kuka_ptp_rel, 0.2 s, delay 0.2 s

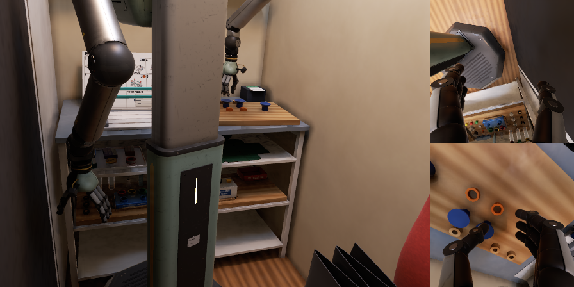R joints 82 83 -118 87 -54 1 -7, 367 -589 927, 0 0 -100, -21 98 1, 48, tips 0 -34 145, 23 31 146, 0 32 146, -23 32 146. L joints -48 1 0 94 0 -47 -131, 74 250 671, 0 2 -100, 66 75 2, 126, tips 0 76 145, 23 -74 147, 0 -74 147, -23 -74 147. Torso joints 915. Base. Camera -929 575 1301, 71 -61 -35, -63 -78 6

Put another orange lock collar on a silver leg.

R: PTP_REL {A1 -1.37, A2 -1.08, A3 -0.36, A4 -1.42, A5 1.64, A6 0.66, A7 0.13}
R: GRIP(48.1)
L: PTP_REL {A1 0.00, A2 0.00, A3 -0.03, A4 0.01, A5 0.06, A6 -0.02, A7 -0.02}
